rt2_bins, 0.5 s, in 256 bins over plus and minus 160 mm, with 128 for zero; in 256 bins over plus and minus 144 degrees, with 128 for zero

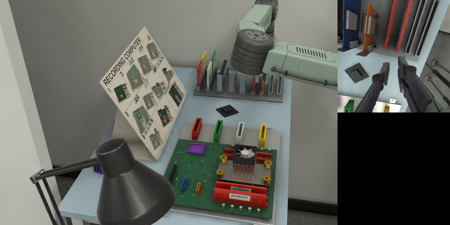R 561 -321 98, -1 0 -100, -97 -23 1, 17. Base. Camera 509 1024 809, 24 -81 -54, -97 -25 -5

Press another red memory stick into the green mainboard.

0 127 64 111 128 128 118 219 128 128 128
